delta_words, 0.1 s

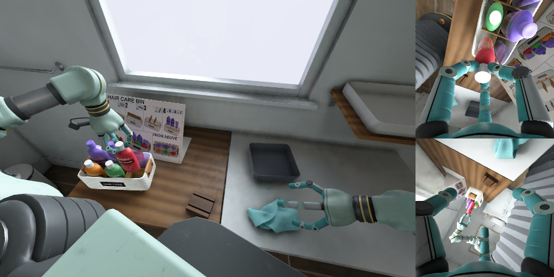R 251 507 216, -71 62 34, -39 5 -92, 105, tips 0 -60 147, 52 30 147, -52 30 146. L -317 458 408, 2 100 -3, -72 4 69, 19, tips 0 14 145, 17 -10 146, -17 -10 146. Base. Head 30 46. Camera 722, 0 72 69, 100 0 0

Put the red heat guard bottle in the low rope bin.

R right 0 open 1t500499500i500500500m500500500 L down 38 near 1 cw 1 close 15t500478486i466516475m533515476 B500500500
